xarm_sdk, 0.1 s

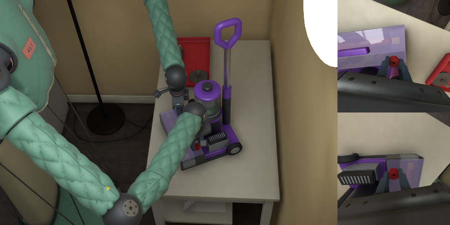R 666 -58 90, 0 0 -100, -86 -51 0, 25. L 598 129 89, 0 0 -100, 0 100 0, 25. Base. Camera 691 -1118 1652, -7 62 -78, 100 1 -8
right.set_servo_cartesian([666.0, -58.5, 90.4, 179.9, 0.1, -59.4])
right.set_gripper_position(192)
left.set_servo_cartesian([598.4, 129.1, 89.5, -180.0, 0.0, -179.9])
left.set_gripper_position(192)
base.move(0.0, 0.0, 0.0)

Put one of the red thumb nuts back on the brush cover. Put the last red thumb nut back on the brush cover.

right.set_servo_cartesian([666.9, -59.1, 90.0, 179.7, 0.2, -62.2])
right.set_gripper_position(0)
left.set_servo_cartesian([598.4, 128.6, 88.1, -179.9, -0.1, -182.2])
left.set_gripper_position(2)
